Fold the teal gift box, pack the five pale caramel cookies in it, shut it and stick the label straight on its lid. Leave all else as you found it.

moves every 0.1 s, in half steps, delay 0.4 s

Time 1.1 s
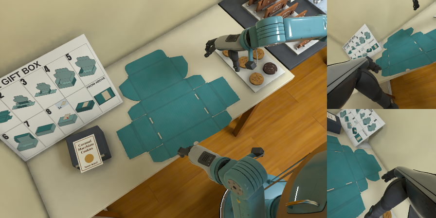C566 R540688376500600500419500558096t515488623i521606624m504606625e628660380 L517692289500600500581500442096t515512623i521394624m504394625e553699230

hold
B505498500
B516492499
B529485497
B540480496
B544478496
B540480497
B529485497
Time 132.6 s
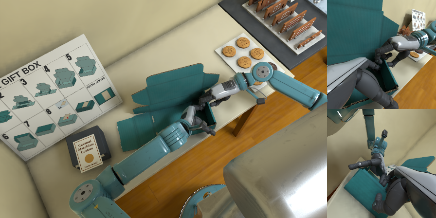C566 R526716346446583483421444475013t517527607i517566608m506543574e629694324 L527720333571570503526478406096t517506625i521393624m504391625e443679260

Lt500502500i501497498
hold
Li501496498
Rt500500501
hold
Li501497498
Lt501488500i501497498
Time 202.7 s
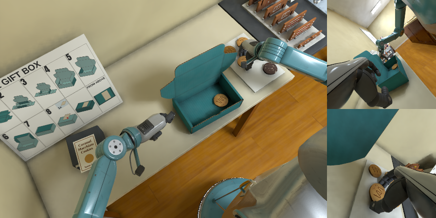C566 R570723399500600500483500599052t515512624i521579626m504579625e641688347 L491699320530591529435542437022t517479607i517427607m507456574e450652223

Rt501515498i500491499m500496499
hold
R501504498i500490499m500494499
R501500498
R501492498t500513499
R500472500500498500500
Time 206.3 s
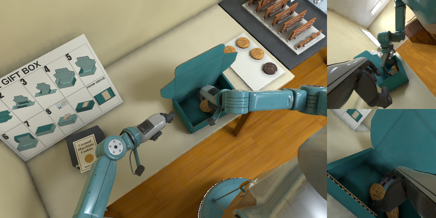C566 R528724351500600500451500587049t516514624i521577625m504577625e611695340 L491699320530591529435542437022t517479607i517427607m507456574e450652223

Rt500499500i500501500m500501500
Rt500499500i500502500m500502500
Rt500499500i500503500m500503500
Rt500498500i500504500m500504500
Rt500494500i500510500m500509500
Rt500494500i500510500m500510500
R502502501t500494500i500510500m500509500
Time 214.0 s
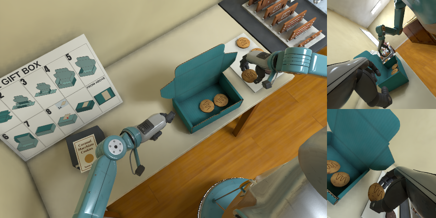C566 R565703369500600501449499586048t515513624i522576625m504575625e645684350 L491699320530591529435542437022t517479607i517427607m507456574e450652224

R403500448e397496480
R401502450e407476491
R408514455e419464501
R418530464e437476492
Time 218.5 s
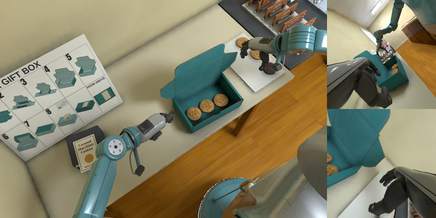C566 R571704388501600499431501573066t515506624i521587625m504587625e659664357 L491699320530591529435542437022t517479607i517427607m507456574e450653223

R499502592501466498500
R500502572501474498500
R500502544503484500500
R500502518
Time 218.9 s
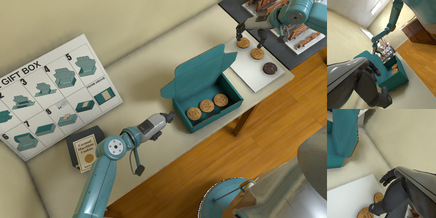C566 R571704411500600499414500550066t515506624i521587625m504587625e654661361 L491699320530591529435542437022t517479607i517427607m507456574e450653223

hold
R502500501500500500500
hold
hold
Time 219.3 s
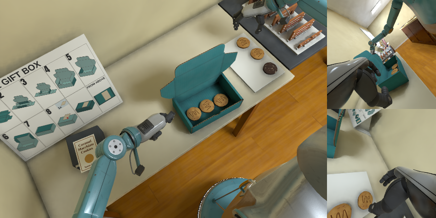C566 R571704424500600499406500535066t515506624i521587625m504587625e642660365 L490699320530591529435542437022t517479607i517427607m507456574e450652223

R503528497
R505556497
R505568497
R505568497
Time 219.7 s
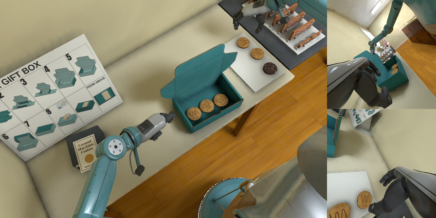C566 R571704424500600500406500535066t515506624i521587625m504587625e641660365 L491699320530591529435542437022t517479607i517427607m507456574e450653223

R503558497
R501542498
R500522500
hold
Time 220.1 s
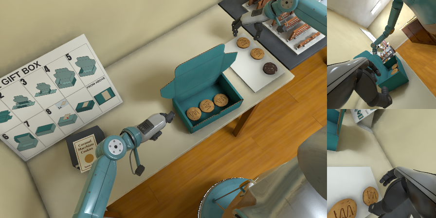C566 R572716424500600499406500535066t515506624i521587625m504587625e641664364 L491699320530591529435542437022t517479607i517427607m507456574e450653223

hold
Rt500502500i500497500m500497501
Rt500504500i500495500m500495500
Rt500505500i500495500
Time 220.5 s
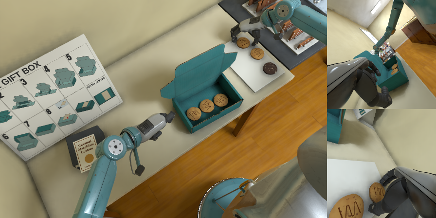C566 R572723423500600500406500535065t515506624i521587625m504586625e640668362 L491699320530591529435542437022t517479607i517427607m507456574e450653223

R503504500t500504500i500495500m500495500
Rt500504500i500495500m500495500
Rt500504500i500495500m500495500
Rt500504500i500495500m500495500
Rt500505500i500495500m500495500
Rt501500500i500495500m500501500
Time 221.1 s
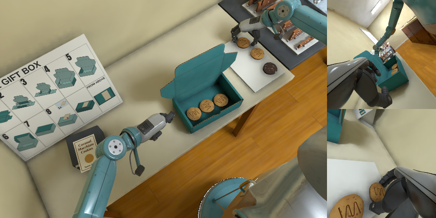C566 R572723423500600500406500535057t515510624i521582625m504581625e640668362 L491699320530591529435542437022t517479607i517427607m507456574e450653223

Rt501505500i500498500m500499500
Rt501510499i500495499m500498499
Rt501515498i500493499m500496499
Ri500492499
R500502500t500514498i500490499m500495499
R500500500
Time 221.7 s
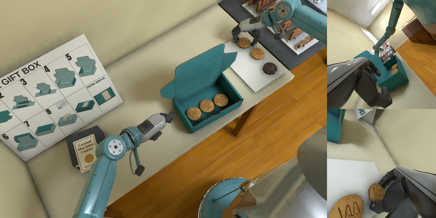C566 R572723424500600500406500535051t515511625i521578625m504577625e640668362 L491699320530591529435542437022t517479607i517427607m507456574e450653223

R500494500
R500482500501502498500
R500460500502510501500e519480505
R500442497500520500500
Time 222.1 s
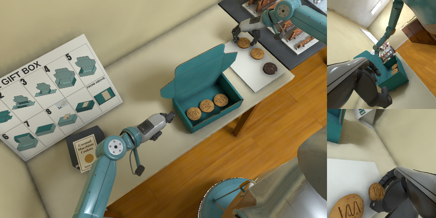C566 R572723424500600500406500535049t515514624i521578625m504576625e640668362 L491699320530591529435542437022t517479607i517427607m507456574e450653223

R499434479500528500500
R498438455500532500500
R500458428500532500500
R498480408499532502500
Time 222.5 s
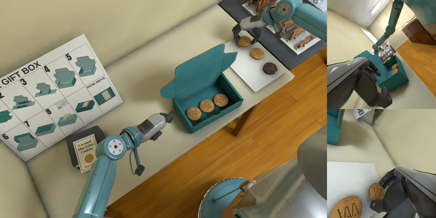C566 R572719423500600500408500538048t515514624i521577625m504576625e642666363 L490699320530591529435542437022t517479607i517427607m506456574e450652223

R499492398499530502500
R497494397497528500500
R497494397497528500500
R497492397498528499500
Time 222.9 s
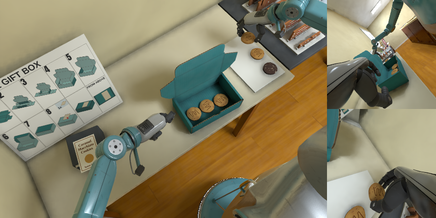C566 R572707417500600501417500555048t515513624i521577625m504576625e652662361 L490699320530591529435542437022t517479607i517427607m507456574e450652223

R493492396498528499500
R485494399497526500500
R463496410497520500500
R440498422498514499500e408540515
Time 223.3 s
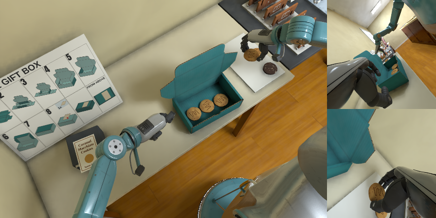C566 R572705392500600501433499574048t515513624i521577625m504576625e659663357 L491699320530591529435542437022t517479607i517427607m507456574e450652223

R420498437e388534514
R410502449e386530507
R409512459e393526498
R417524468500500500500e411522489
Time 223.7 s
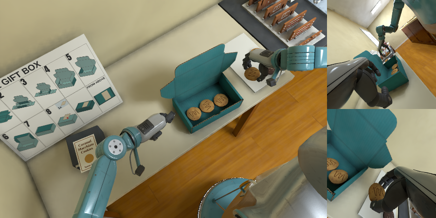C566 R568703371499600500448500586048t515513624i521577625m504576625e653670357 L491699320530591529435542437022t517479607i517427607m507456574e450652223

R443548484e452522483
R472566500
R491562505
R499546504
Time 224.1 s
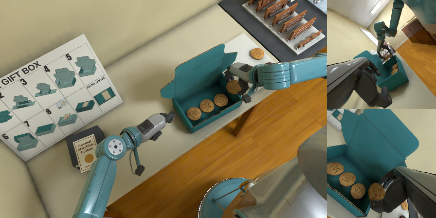C566 R552704360500600500451500587048t515513624i521577625m504576625e629676359 L490699320530591529435542437022t517479607i517427607m507456574e450652224

R502534501
R500528500
R500518500
hold
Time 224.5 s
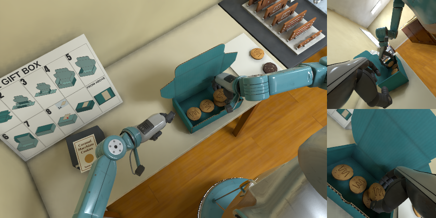C566 R541716358501600500451500587048t515513624i521577625m504576625e623681355 L491699320530591529435542437022t517479607i517427607m507456574e450652224

hold
Rt501507500i499495500m500498500
Rt501500500i500499500m500499500
Rt500499500i500501500m500501500
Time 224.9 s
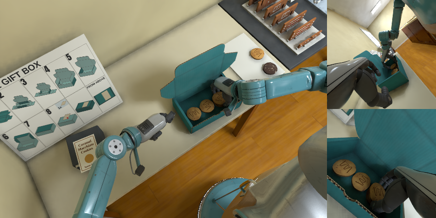C566 R541722358500600500451500587048t515513624i521577625m504576625e624683354 L491699320530591529435542437022t517479607i517427607m507456574e450652224

Rt500499500i500502500m500502500
Rt500498500i500502500m500503500
Rt500498500i500503500m500503500
Rt500494500i500507500m500508500
Rt500496500
